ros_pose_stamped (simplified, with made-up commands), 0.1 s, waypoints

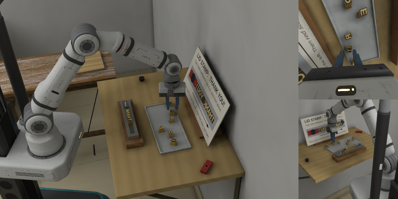R 587 204 50, 0 -1 -100, -99 -10 0, 28. Camera 725 -1154 1242, -13 75 -64, 99 13 -5
pose: {position: {x: 0.5865, y: 0.2037, z: 0.0500}, orientation: {x: 0.742, y: -0.670, z: 0.002, w: 0.002}}
gripper: {position: 0.0282}

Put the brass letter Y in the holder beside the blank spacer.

pose: {position: {x: 0.5866, y: 0.2037, z: 0.0480}, orientation: {x: 0.745, y: -0.667, z: 0.002, w: -0.001}}
